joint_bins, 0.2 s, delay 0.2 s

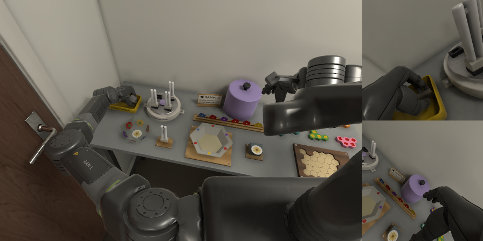R joints 104 43 -77 129 -108 98 -97, 403 -119 278, 0 0 -100, 100 0 0, 96, tips 15 -12 123, 21 106 124, 4 106 125, -13 107 122, -28 104 102. L joints 66 52 -75 58 99 -29 -18, 648 409 23, 19 -13 -97, -96 18 -21, 13, tips 15 -31 125, 24 -58 127, 6 -59 125, -10 -42 58, -21 -41 52. Torso joints 280. Base. Camera -50 188 741, 63 -2 -78, 0 -100 3

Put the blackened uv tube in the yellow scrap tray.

128 128 128 128 128 128 128 255 128 128 128 128 128 128 128 128 128 128 128 128 128 128 128 128 128 128 128 128 128 128 140 128 137 127 129 123 128 128 123 128 128 131 131 128 128 128 128 128 128 128
